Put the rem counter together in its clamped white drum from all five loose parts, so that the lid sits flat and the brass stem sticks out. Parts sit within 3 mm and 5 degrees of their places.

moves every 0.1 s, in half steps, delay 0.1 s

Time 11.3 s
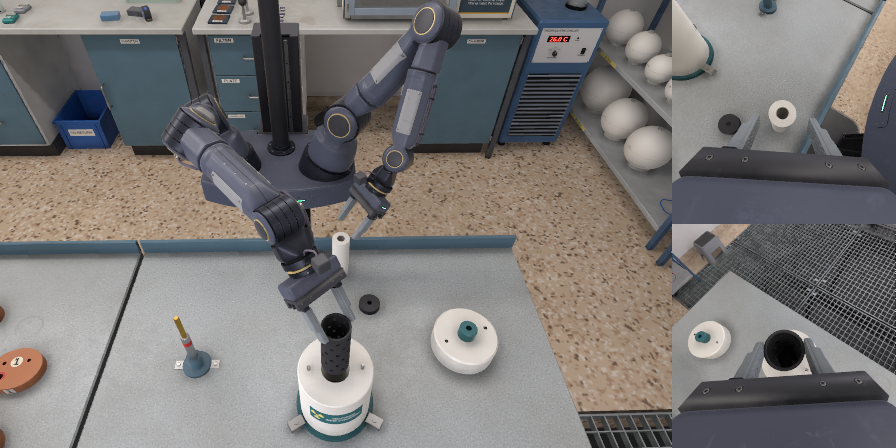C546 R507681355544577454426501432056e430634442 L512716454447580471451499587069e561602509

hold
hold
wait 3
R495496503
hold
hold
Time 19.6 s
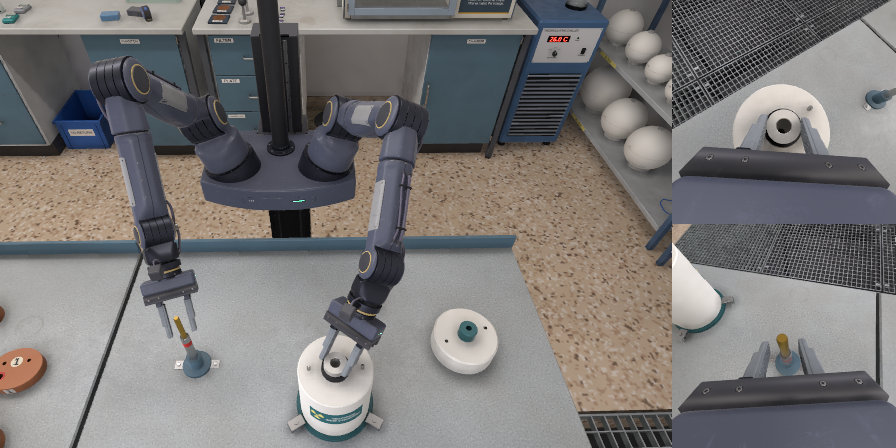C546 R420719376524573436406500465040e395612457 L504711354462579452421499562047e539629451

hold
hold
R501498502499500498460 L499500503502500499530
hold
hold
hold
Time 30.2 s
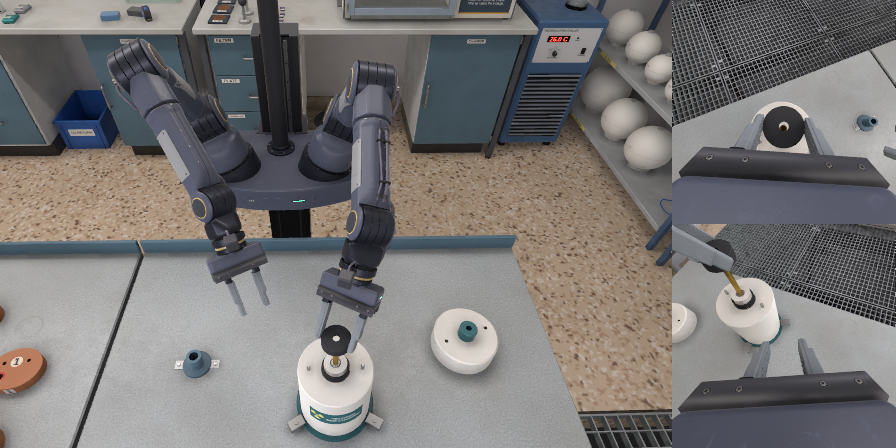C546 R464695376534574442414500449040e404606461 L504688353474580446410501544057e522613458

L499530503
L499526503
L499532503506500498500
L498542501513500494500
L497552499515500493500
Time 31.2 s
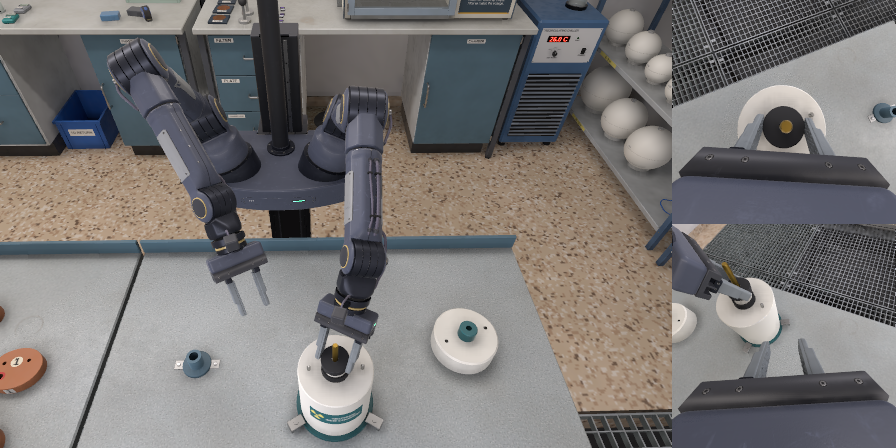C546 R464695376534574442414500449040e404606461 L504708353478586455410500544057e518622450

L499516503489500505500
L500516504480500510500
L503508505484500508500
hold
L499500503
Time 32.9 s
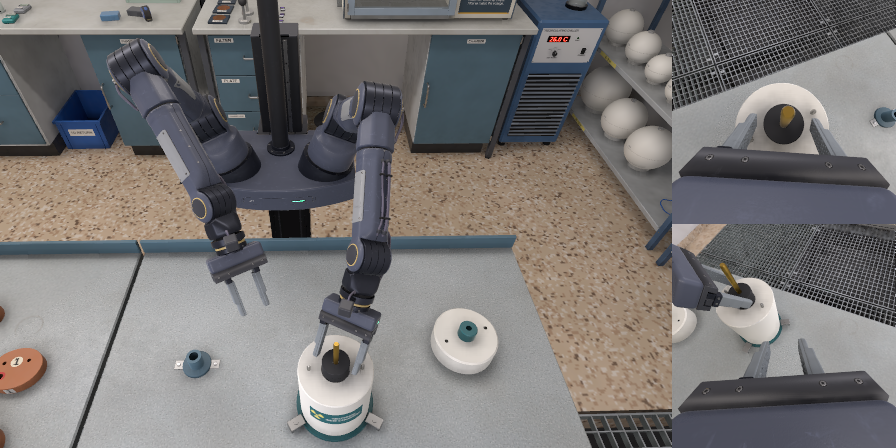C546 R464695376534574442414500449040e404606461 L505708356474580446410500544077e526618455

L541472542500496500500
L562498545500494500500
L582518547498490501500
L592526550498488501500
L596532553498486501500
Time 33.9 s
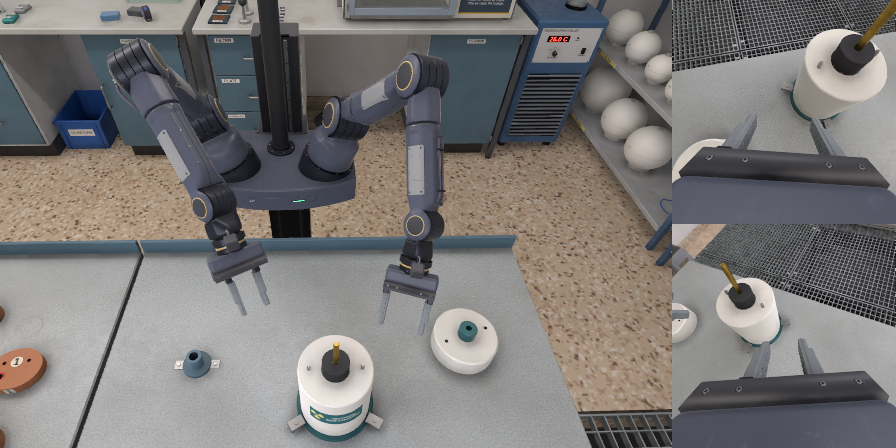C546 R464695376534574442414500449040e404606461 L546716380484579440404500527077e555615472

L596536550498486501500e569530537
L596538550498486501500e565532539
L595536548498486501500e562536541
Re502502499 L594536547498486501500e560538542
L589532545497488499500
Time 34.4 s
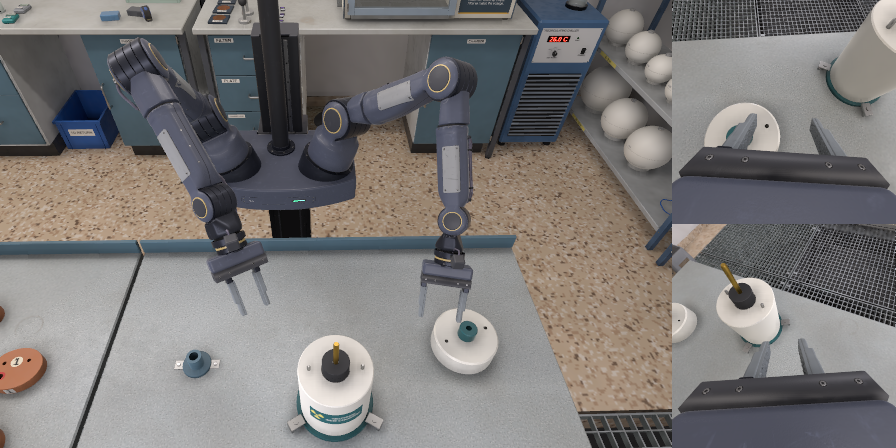C546 R464695377534574442414500449040e404606461 L572726392491577437401500514077e572624484

L579526542499490498500
L559518533500492500500
L536508519
L515502509
hold
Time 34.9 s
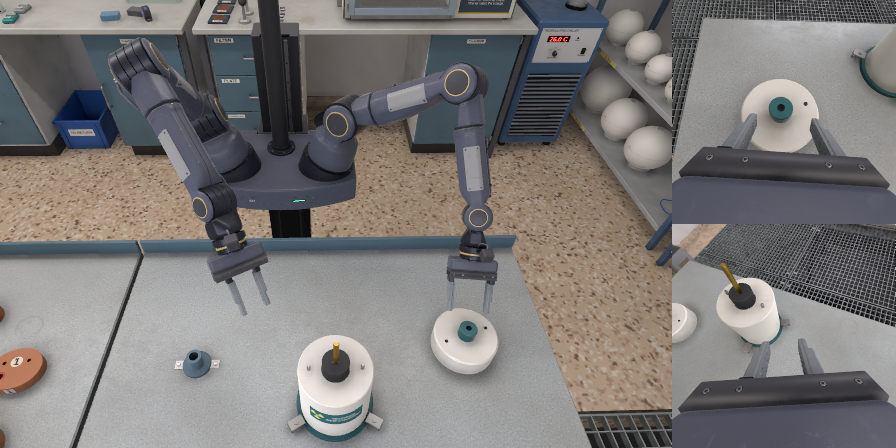C546 R464695376534574442414500450040e404606461 L588732401495577436400500507077e579629490

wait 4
L497498502
hold
hold
hold
L497504495499500498491
L497514488
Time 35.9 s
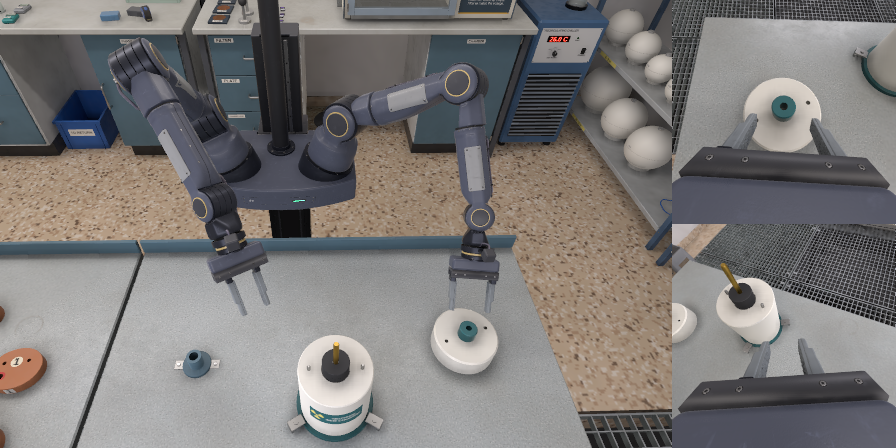C546 R464695377534574442414500450040e404606461 L588732401495577436400500507077e579629490

L496524479
L495532474
L496534472
L496534472
L498528478
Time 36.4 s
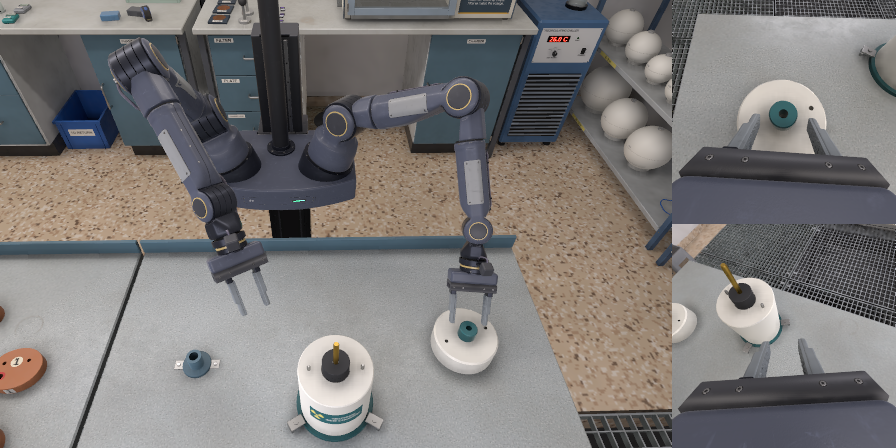C546 R464695376534574442414500450040e404606461 L587740394496577436400501508068e580637483

L497520485
L497508492
hold
hold
hold
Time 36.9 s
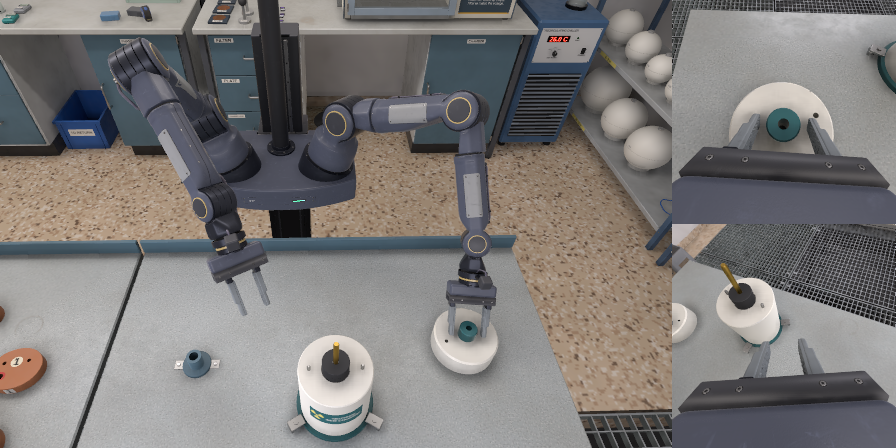C546 R464695377534574442414500450040e404606461 L587744391496577436400501507068e580640480

hold
L498496501500500500460
L498496501500500500460
L498498501500500500460
L499498503
L498498504500500500460
L497498502500500500460
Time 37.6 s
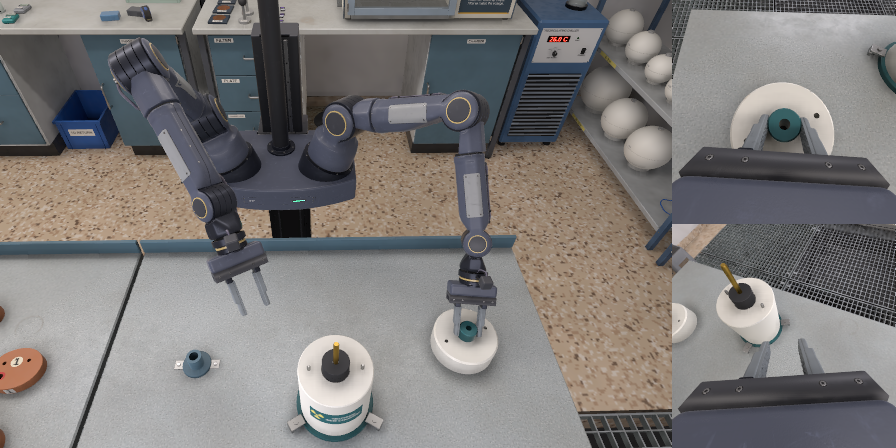C546 R464695376534574442414500450040e404606461 L587743391496577436400500507044e580640480

L497494502500500500490
L496482500500500500490
L491464501500502500490
L481430493
L465406487497506499500
L453388483497508499500
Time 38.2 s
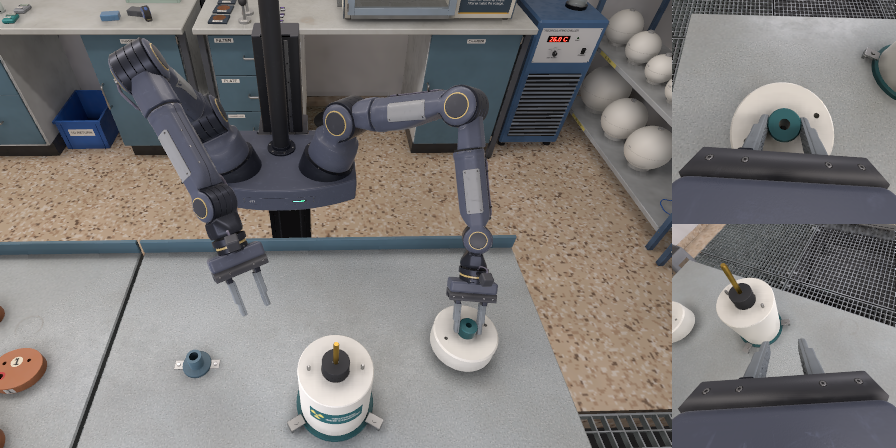C546 R464695376534574442414500450040e404606461 L585735390495577437400500508044e575630480

L447390480497508499500
L441392474497508499500e444436498
L435398473499508498500e447446499
L434400471499508498500e444450498
L432404472497510499500e444456498
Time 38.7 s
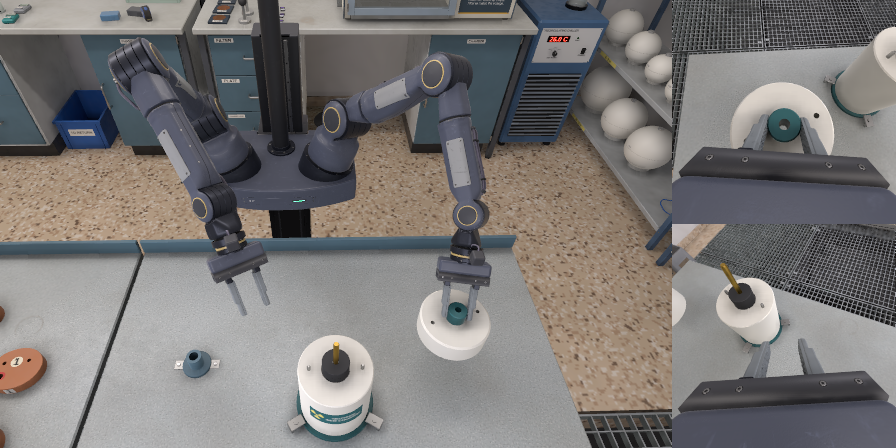C546 R464695376534574442414500450040e404606461 L570709383490578438401501516044e559613480

L426404469498510501500
L424408470498510501500
L422412467497510499500
L419414466497510499500
L416420466497508499500
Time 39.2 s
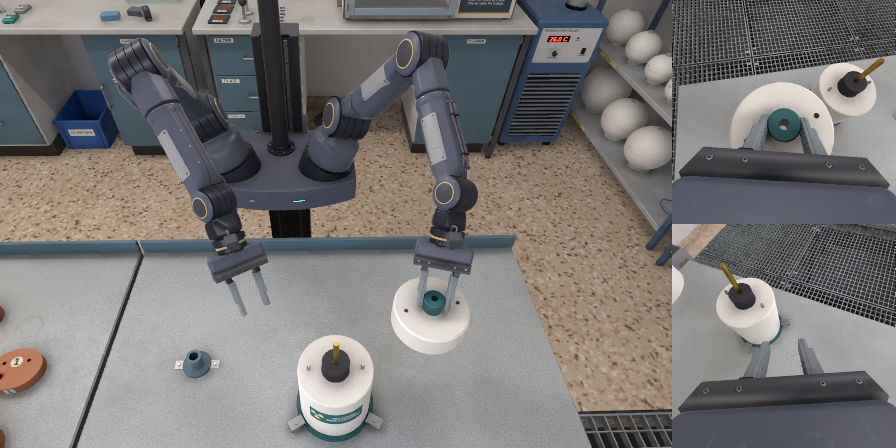C546 R464695376534574442414500450040e404606461 L551687374484578439403500525044e545604479

L413424465497508499500
L408432464497510499500
L404438462498510501500
L400452459498508501500
L398466459497508499500
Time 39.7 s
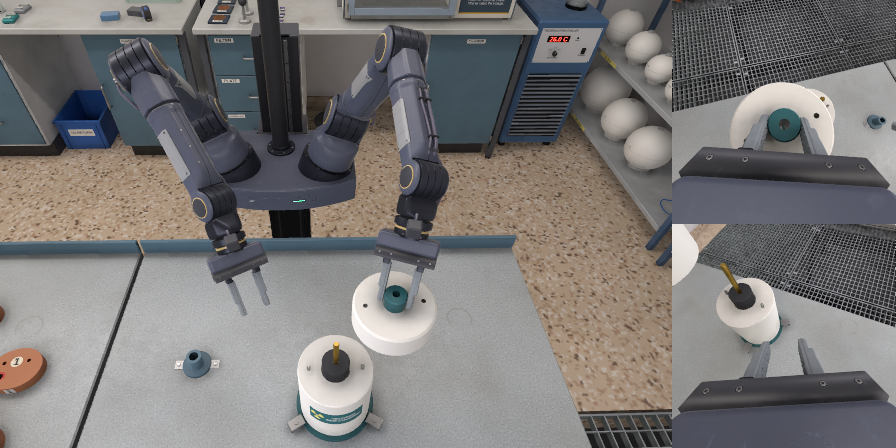C546 R464695376534574442414500450040e404606461 L527670364480578440406500533044e533603473

L401490461497508499500
L411508465498506501500
L439516475500504500500
L464514488e490520473
L486506497e501512487
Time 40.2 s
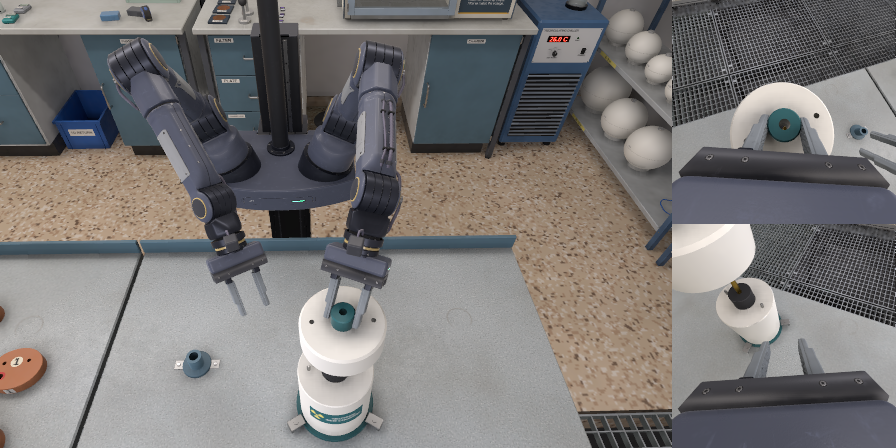C546 R464695376534574442414500450040e404606461 L505672354477578441407501538044e524607465

Le503506493
L500492504
L500492504498502501500
hold
hold
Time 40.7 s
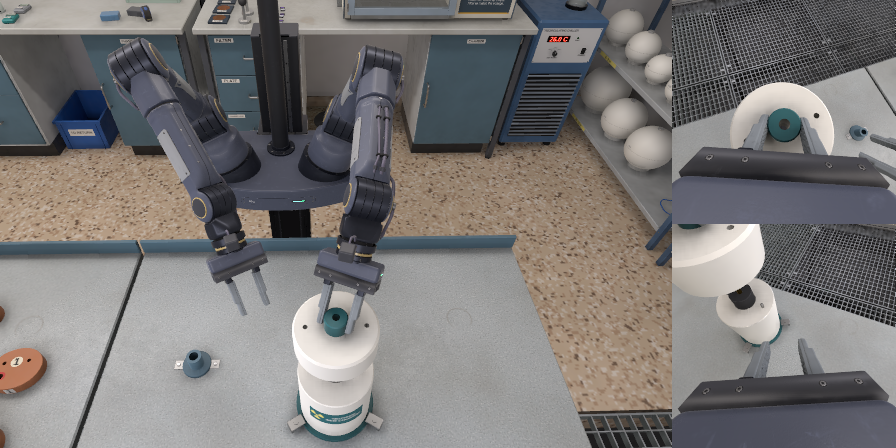C546 R464695376534574442414500450040e404606461 L504673353476577441408501539044e525608464

hold
hold
L500506504498498501500
L500522504
L500536504
L499540503
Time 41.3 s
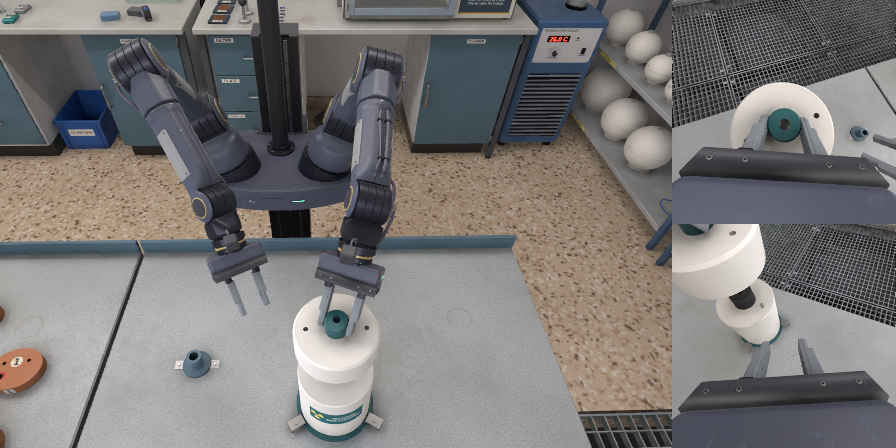C546 R464695376534574442414500450040e404606461 L505677353476577441407500538044e525609463

L498532504
L499524506
L499520503
L501530502503500498500
L500530500505500497500
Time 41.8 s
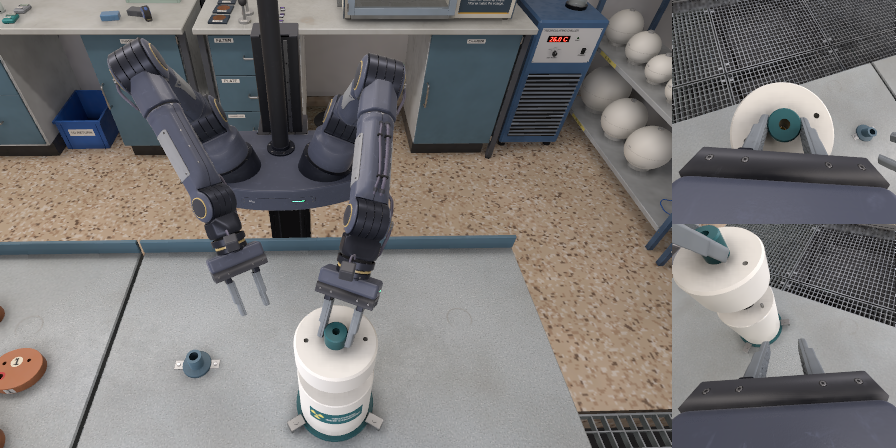C546 R464695376534574442414500450040e404606461 L504687353476577441407500538044e526612460

L497522499503500498500
L497510502
hold
hold
L499492503500500500500
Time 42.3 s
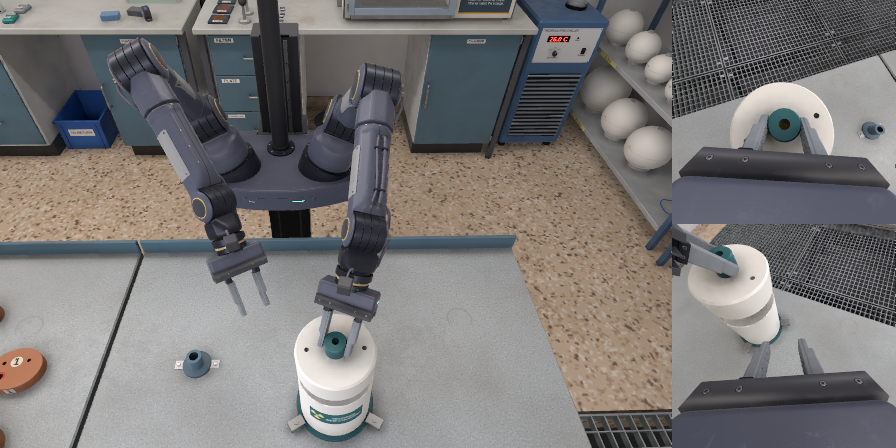C546 R464695376534574442414500449040e404606461 L504692353477579443407501538044e525614458

hold
hold
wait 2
L499496503
L499500503
L499504506
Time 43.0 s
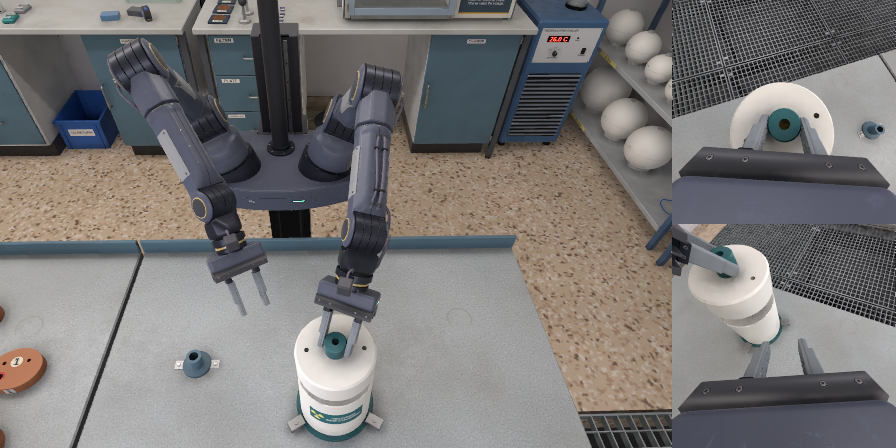C546 R464695376534574442414500450040e404606461 L504693352477579443407501538044e525614458

L499504506498500501500
L500504507497500502500
L502504506
L502504506496500500500
L502502506496500500500
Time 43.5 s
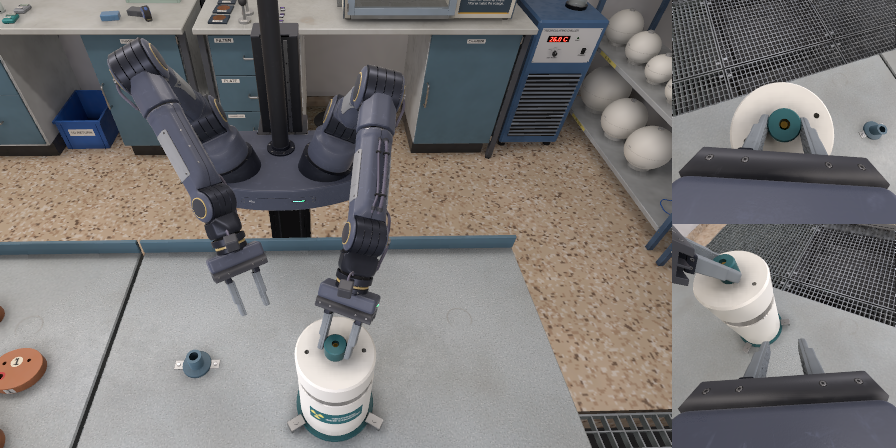C546 R464695376534574442414500450040e404606461 L504696353477578442407501538044e526615457

L502502506497500502500
L500502504
L499502503
L498504504
L500504504
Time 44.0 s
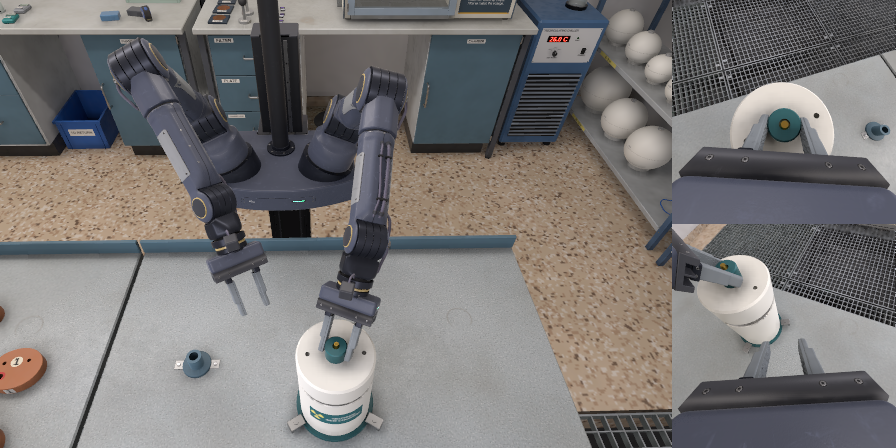C546 R464695376534574442414500450040e404606461 L505698353476577441407500538044e527616457

L500506504
L499504503
L499504503
L500500504
hold
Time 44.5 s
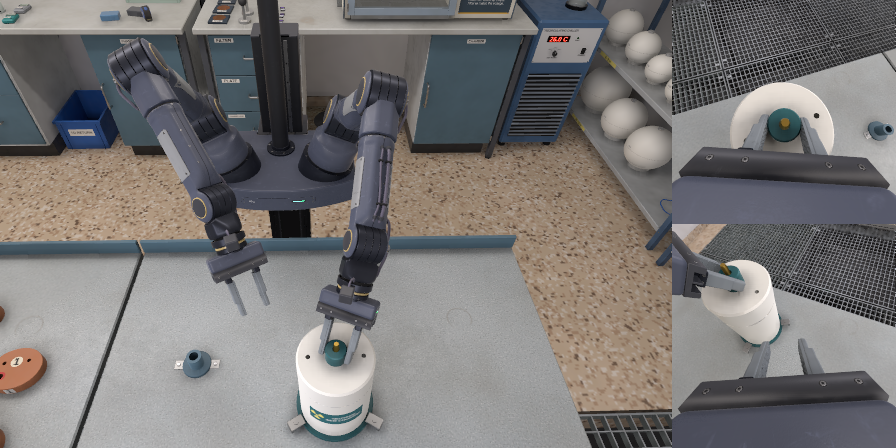C546 R464695376534574442414500449040e404606461 L505701353476577441407500538044e527617456

hold
L498502501500500500524
hold
hold
hold
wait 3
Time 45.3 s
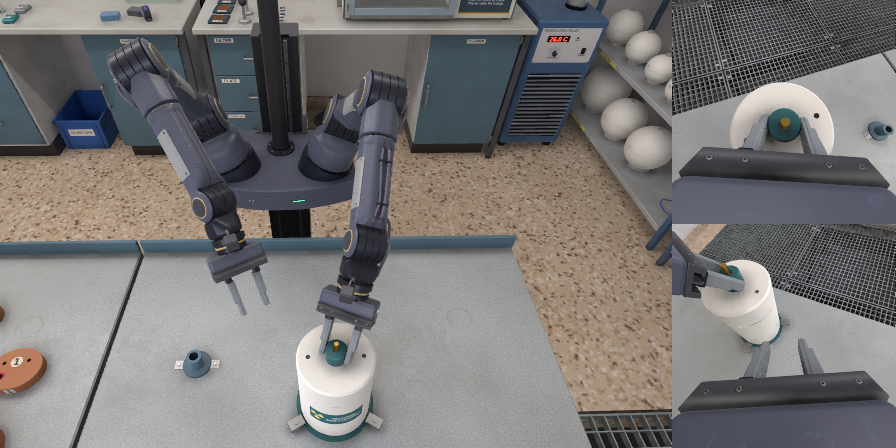C546 R464695376534574442414500450040e404606461 L505701353476577441407500538044e527617456

hold
hold
hold
hold
L501492509
L504484514
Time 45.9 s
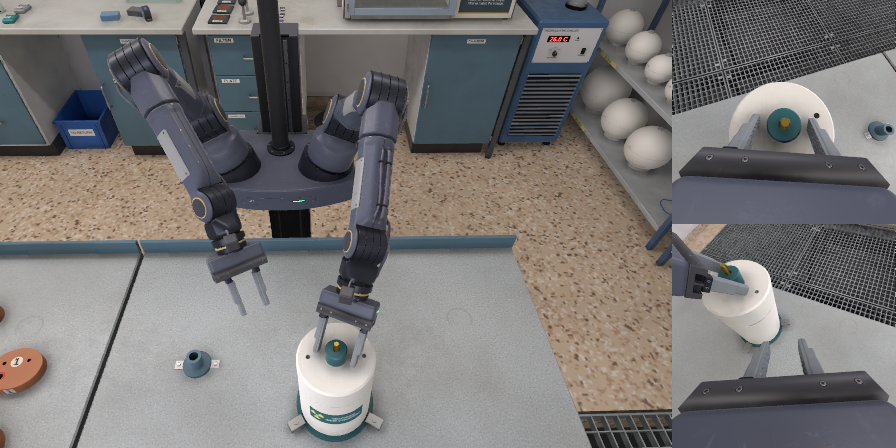C546 R464695376534574442414500450040e404606461 L505701353476577441407500538068e528617456

L509468525
L514452536
L519438547
L522428557
L521430555
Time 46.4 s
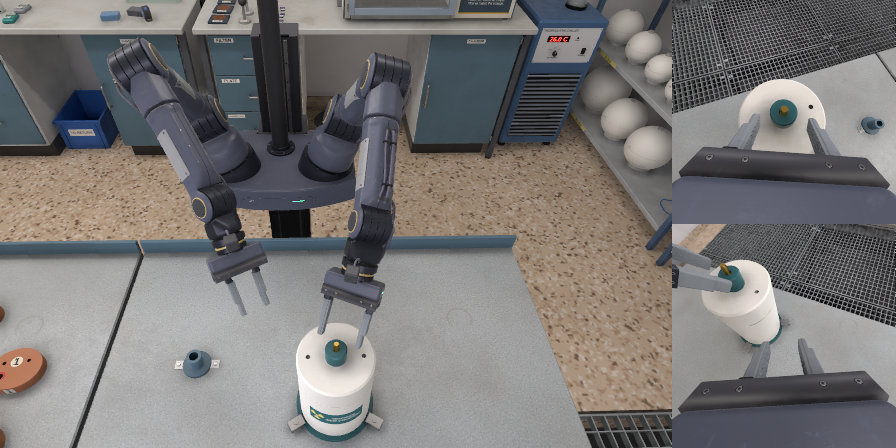C546 R464695376534574442414500449040e404606461 L508690362476577441407500538068e530606468

L517438549
L514452536
L509468525
L504482514
hold
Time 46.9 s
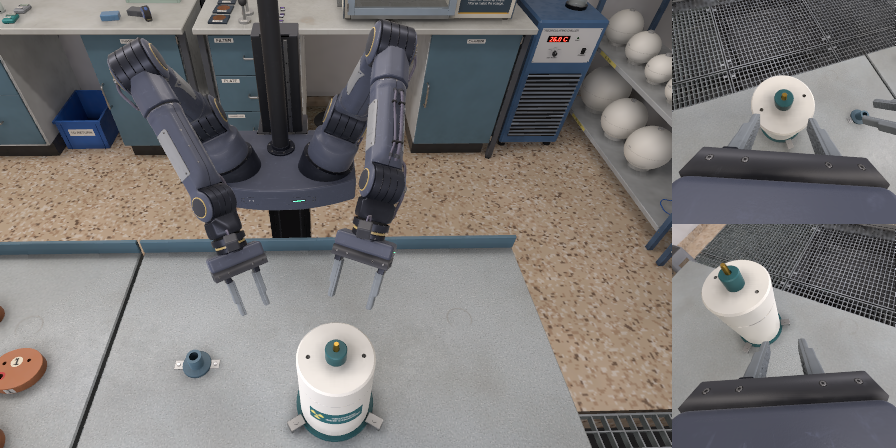C546 R464695376534574442414500450040e404606461 L512678371476577441407500538068e532600478

hold
hold
hold
hold
hold
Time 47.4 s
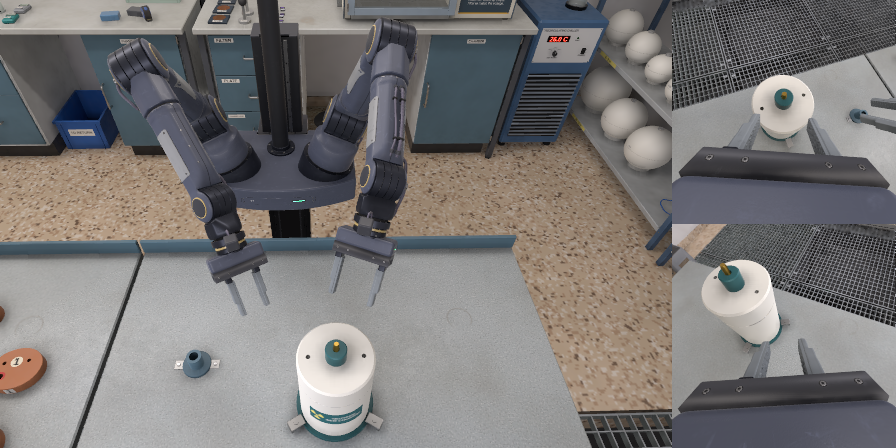C546 R464695376534574442414500450040e404606461 L512677372476577441407500538068e532600478

hold
hold
hold
hold
hold
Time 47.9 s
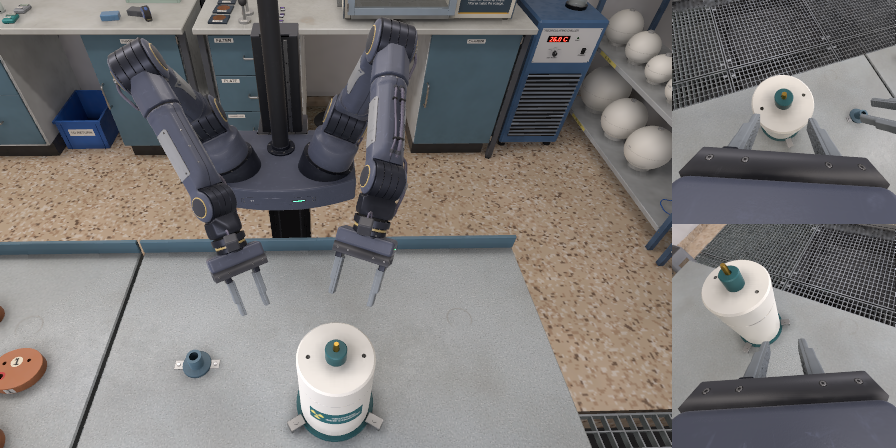C546 R464695376534574442414500450040e404606461 L512677372476577441407500538068e532600478

done
